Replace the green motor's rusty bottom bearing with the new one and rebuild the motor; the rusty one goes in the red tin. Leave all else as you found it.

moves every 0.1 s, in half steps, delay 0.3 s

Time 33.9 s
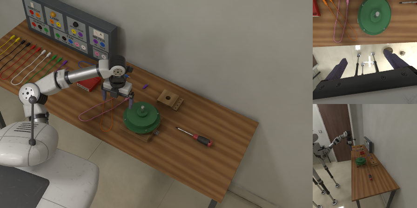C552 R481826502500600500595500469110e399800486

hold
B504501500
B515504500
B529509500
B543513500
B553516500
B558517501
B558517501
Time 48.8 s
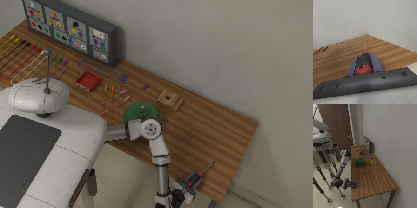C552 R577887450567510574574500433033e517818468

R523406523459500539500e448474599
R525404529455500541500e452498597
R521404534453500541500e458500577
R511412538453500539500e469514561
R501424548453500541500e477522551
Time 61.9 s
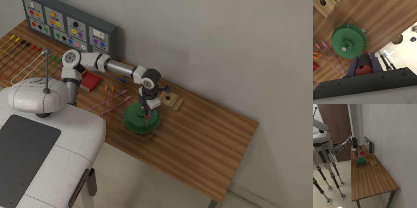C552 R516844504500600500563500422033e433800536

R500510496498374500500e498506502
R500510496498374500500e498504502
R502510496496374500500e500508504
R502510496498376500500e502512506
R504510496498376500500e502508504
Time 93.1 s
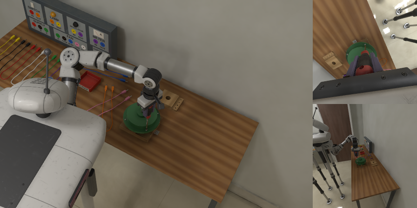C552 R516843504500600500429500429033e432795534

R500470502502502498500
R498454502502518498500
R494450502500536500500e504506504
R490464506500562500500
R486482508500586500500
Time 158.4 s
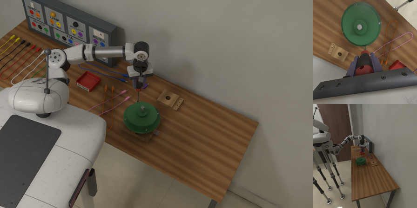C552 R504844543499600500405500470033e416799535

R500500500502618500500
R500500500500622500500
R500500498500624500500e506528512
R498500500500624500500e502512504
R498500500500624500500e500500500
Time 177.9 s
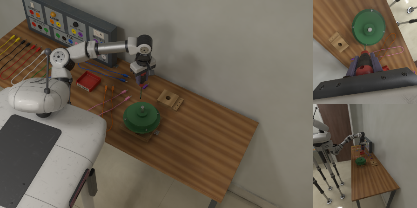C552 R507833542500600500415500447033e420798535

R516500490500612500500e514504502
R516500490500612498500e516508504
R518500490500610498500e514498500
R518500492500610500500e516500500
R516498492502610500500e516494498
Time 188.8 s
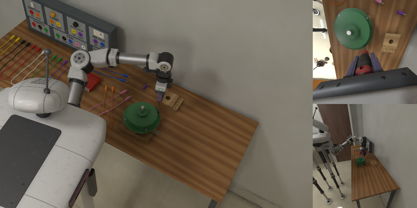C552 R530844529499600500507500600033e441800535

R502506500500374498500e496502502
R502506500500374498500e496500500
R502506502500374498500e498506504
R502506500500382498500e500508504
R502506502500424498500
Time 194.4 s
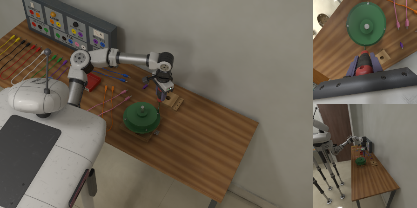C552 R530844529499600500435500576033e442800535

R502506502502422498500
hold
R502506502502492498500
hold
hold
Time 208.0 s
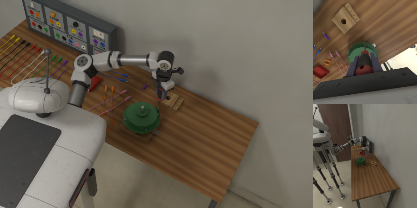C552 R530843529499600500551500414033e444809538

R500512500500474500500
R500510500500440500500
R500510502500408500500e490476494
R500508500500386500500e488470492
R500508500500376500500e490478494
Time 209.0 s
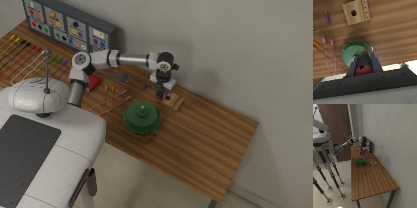C552 R530844529499600500592501462033e442804537

R502508500498374500500e498500500
R502508500498374498500e496502502
R502508498500374498500e496502502
R502508498500374498500e498504502
R504508500500372498500e498508504
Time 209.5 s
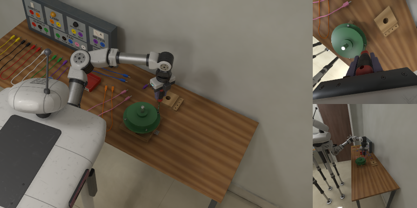C552 R530844529499600500575501566033e441800535

R504508500500372498500e498508504
R504508500500374498500e496498500
R502508500500374498500e496504502
R502508502500374498500e494500500
R502506502500374498500e496500500
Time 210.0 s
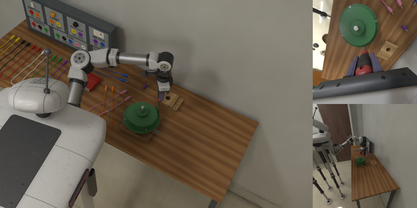C552 R530843529499600500474500597033e442800535

R502506500502372498500e498508504
R502506500502380498500
R502506502500422498500
hold
hold
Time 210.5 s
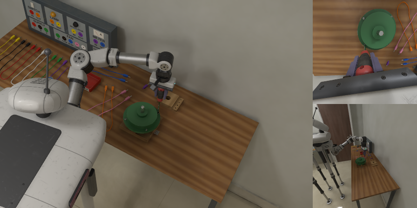C552 R530843529499600500402499520033e441800535

R502506500502498500500
hold
hold
R502498502
R502492502500508498500
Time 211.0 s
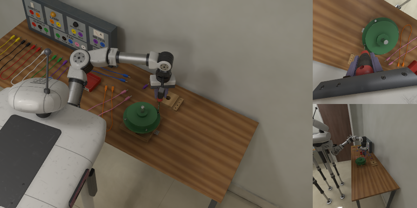C552 R530843529500600500401499486033e441798535

R502490502500548498500
R500494500502592498500
R500498500502618500500e508540516
R500500500500624500500
R500500500500624500500
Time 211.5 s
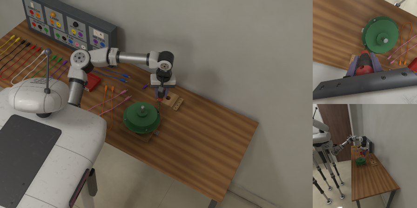C552 R530842529500600500400500499033e441799535

R500500500500624500500
R500500498500624500500e502508502
R500502500500624500500
R498500500500624500500e502506502
R500500500500624500500e498494498
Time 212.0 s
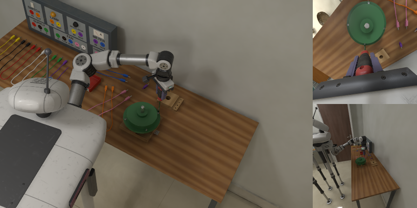C552 R530842529500600500452500588033e444808538

R500498500500624500500
R500498500500624500500e500500500
R500500500500624500500e500498500
R500500500500624500500e500494498
R500500500500624500500e498494498
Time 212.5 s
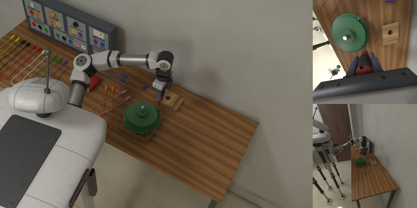C552 R530842529500600500558500582033e444808538

R500500500500624500500
R500500500500624500500e500494498
R500500500500624500500e500496498
R500498500502624500500
R500500500500622500500e502508502
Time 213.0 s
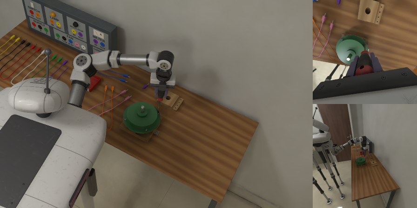C552 R530842529500600500599500485033e444808538

R500502500500604500500e498492498
R500504500500580500500
R500510500500548500500
R500516500500514500500
R500512500500474500500
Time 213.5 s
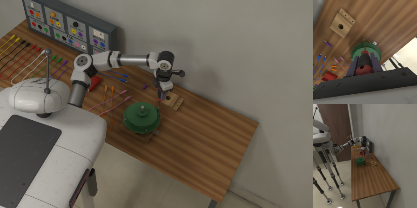C552 R530842529499600500535500406033e444808538

R500510500500440500500
R500508502500408500500
R500508500500388500500
R500508500500378500500
R500508500498376500500e494482494
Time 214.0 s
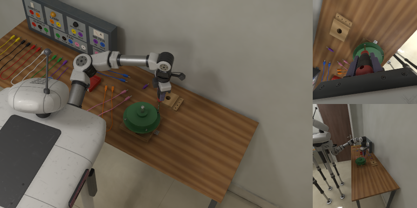C552 R530843529500600500534501406033e444808538

R502508500498376500500e494482494
R502506500498384500500
R502506500498424498500
R500506500498468498500
hold
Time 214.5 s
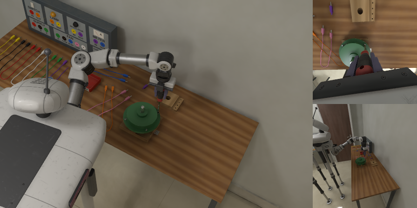C552 R530843529499600500598501481033e442802536

hold
R502498498
R502492498500508498500
R502490498500548498500
R502494500500592498500
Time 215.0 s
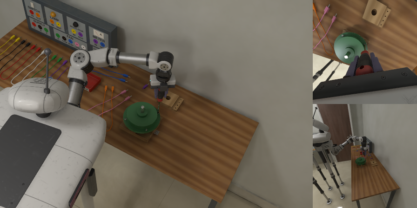C552 R530843529499600500599501514033e441799535

R500500502500614500500
R500500500500620502500
R500498500500622502500
R500500500500618500500
R500502500500602500500
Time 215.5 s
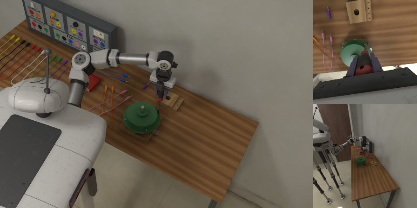C552 R530842529500600500588500452033e442804537

R500506500502580500500
R500510500500546500500
R500514500500512500500
R500512500500474500500
R500510500500442500500
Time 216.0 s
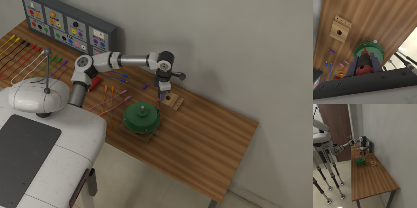C552 R530843529500600500518500402033e445811539

R500510502500412500500
R500508500500392500500
R500508500500384500500
R500508500500382500500e488468490
R502508500498382500500e490466488
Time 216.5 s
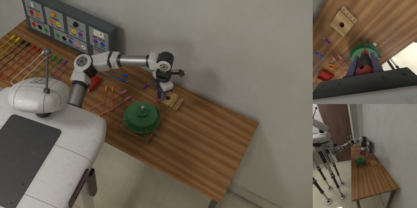C552 R530843529500600500557500418033e444810539

R502508500498382500500
R502508500498382500500
R500508500500380498500e494494498
R500508498500380498500e494500500
R502508500498382498500e498508504
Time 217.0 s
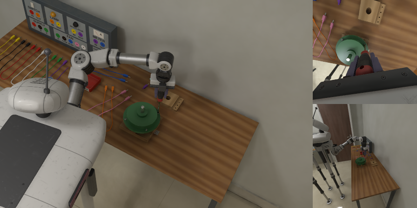C552 R530843529499600500600501507033e442801536

R502508500498382498500e498502502
R502508500500382498500e498506504
R502508498500382498500e498504502
R502508500500382498500e498500500
R504508500500380498500e498504502
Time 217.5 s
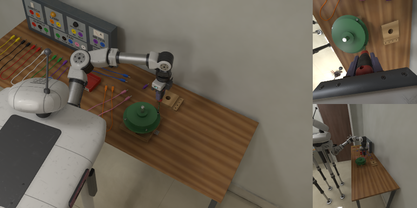C552 R530843529499600500544500590033e441800535

R504508500500380498500e496498500
R504508500500382498500e498506502
R502508502500382498500e496502500
R502508502500382498500e498510504
R502508502500382498500e496502502
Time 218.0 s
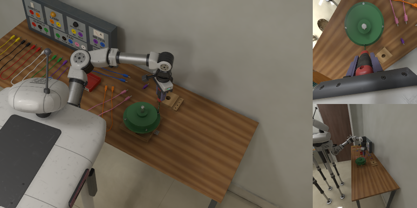C552 R530843529499600500445499583033e442799535

R502508500502382498500e498504502
R502508500502380498500e498502502
R502506502500380498500e498498500
R502506502500382498500e498502502
R502506502500382500500
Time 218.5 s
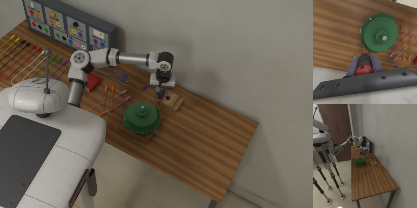C552 R530843529500600500400500495033e442800535

R502506502500390500500
R502506502500428500500
R500506500502470500500
hold
hold
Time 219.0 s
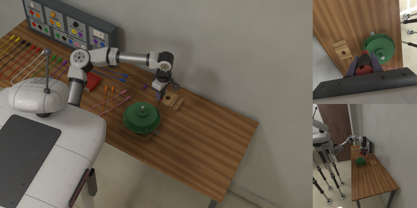C552 R530843529500600500449500414033e441797534

R500490502e500502500
R502470500500502500500
R508452496500516500500
R514448490500536500500
R522464482500562500500
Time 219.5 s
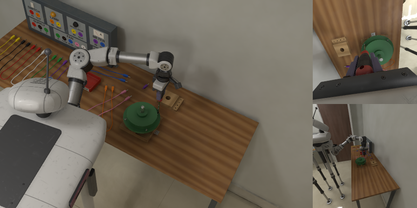C552 R530842529499600500454500411033e441796534

R529480475500582500500
R535494471500596500500
R537498469500604498500
R537500469500606498500
R537498469500606500500
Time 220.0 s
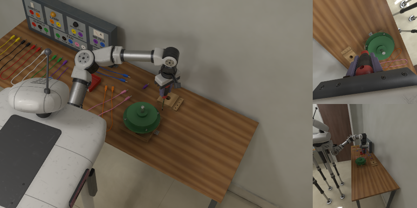C552 R535833525499600500417500444033e447795532

R539500469500608500500e552528495
R539500469500608500500e550528493
R537500469500606498500
R537498469500606498500
R537500469500606500500
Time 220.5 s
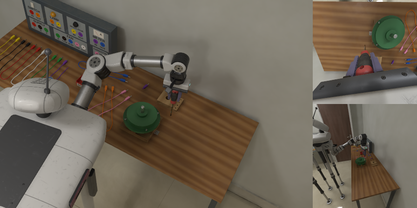C552 R545833517500600500406500535033e460801531

R537500469502606500500e541494477
R537500469500606498500e535490477
R537496469500608498500
R537500469500608500500
R539500469500606500500
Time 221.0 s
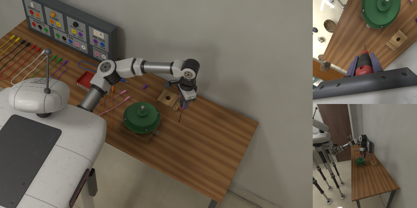C552 R555833509500600500474500597033e471805527

R539500469500606500500
R537498469500606498500e535488469
R537500469500608498500
R537498471500608498500
R537500469500606500500
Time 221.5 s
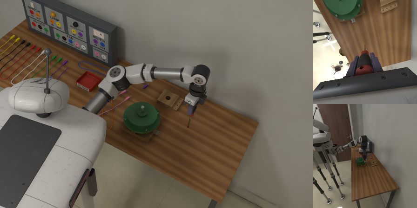C552 R565833501500600500564501577033e482806521

R537500469502606500500
R537500467502604498500
R535502465504600498500
R531510457512586494500
R527520447522568488500
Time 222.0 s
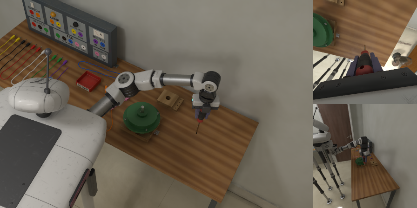C552 R575832493500600500600500492033e492806512

R523532433532546479500
R516542424537526471500
R512548416543512463500
R508552412545504459500
R504558418545500459500
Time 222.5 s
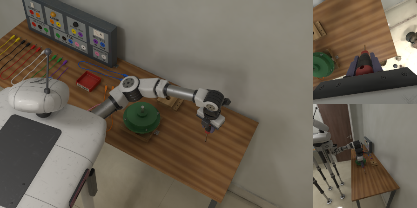C552 R582838479513598516576500435033e497806507

R498564430543500459500e529502461
R491572446543500459500e531512461
R485580460543500461500
R481586470543500463500
R479586474541500463500
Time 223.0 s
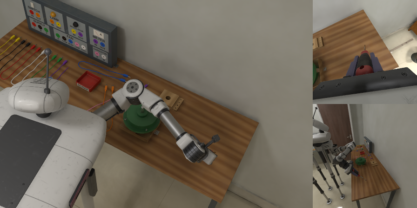C552 R584853459546573551574500433033e500805501

R479584476537500465500e546540427
R482580480535500467500e544540417
R488572486531500471500e538540417
R492564492525500477500e530538423
R494554496518498484500e521536444
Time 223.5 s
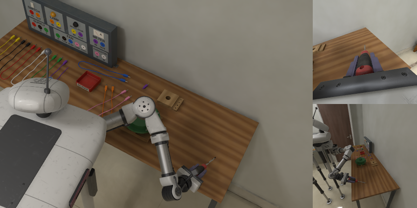C552 R579875452564531570574500433033e511812486

R496544496514498488500
R498532498508500494500
R500518500
hold
R500502500
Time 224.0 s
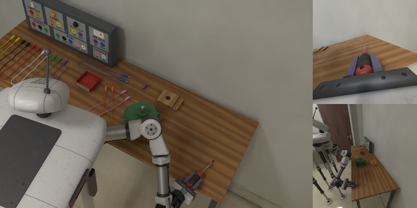C552 R577890450567506574575500433033e518822469

R500500500
hold
R500500500500500500518
hold
hold
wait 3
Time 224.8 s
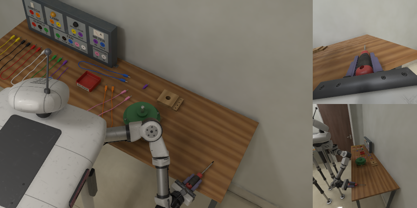C552 R577891450567506574574500433033e518825468

hold
R500496500492500506500
R500490500484500514500
R500482500473500525500
R498480500463500535500
R498478498457500539500
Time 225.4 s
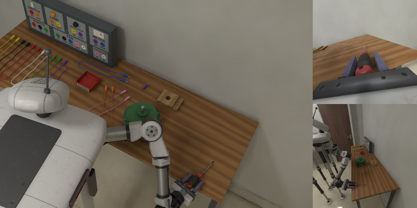C552 R577891450567508574574500433051e518824469

R498478498453500541500
R498476496453500543500
R498474498453500543500
R500470498453500541500
R500464500453500541500
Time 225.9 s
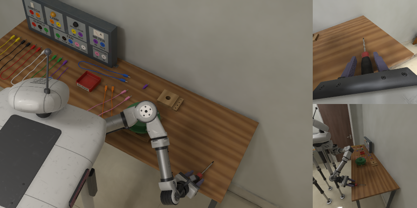C552 R576886450558550564574500433051e511812484

R500460500453500541500e477512547
R500456500453500541500e485524538
R496456502455498541500
R490456510459494537492
R477462525467486529500
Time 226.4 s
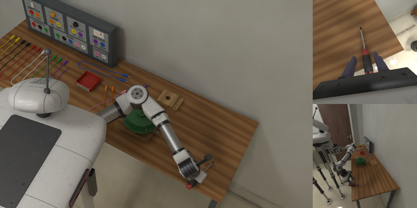C552 R576877449531589534574500433051e503810499

R463466543474476521500
R445472561484462512500
R432476576494454506500
R424478584498450502500
R422478586500448500500
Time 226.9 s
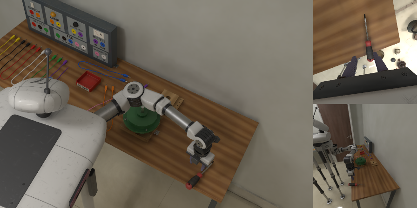C552 R572867454502600503581500441043e499814508

R422480588500446500500
R424480588500446502500
R424480588500446502500
R422478586502446502500
R422480586502448502500
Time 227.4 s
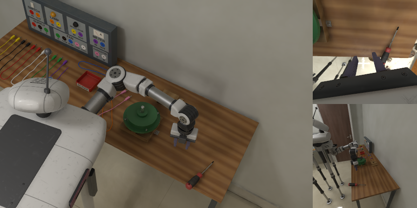C552 R553860475501600499598499481043e478810525

R424480588500448502500
R424482588500448500500
R422482588500446500500
R422486588500446500500
R426492586500448502500
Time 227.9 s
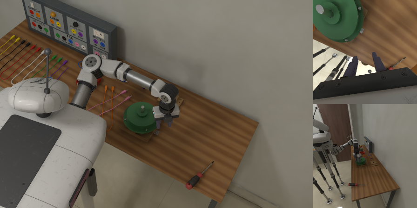C552 R533855498500600500596500529043e451805535

R436502571500458502500
R451510553500468502500
R473516531500482500500
R492516512
R500512502
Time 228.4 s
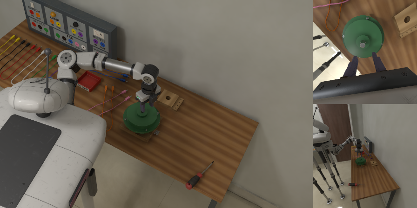C552 R513852519500600500573500568043e425803537

hold
hold
hold
hold
R500506500
